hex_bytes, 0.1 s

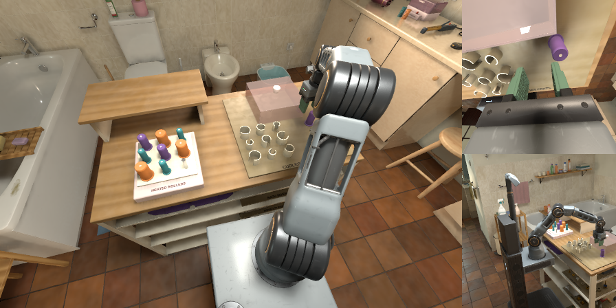R 302 501 574, -1 100 -1, 97 1 24, 42. Base. Camera 620, 0 82 57, 100 0 0

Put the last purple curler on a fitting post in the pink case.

8238968598008008008C9800800800
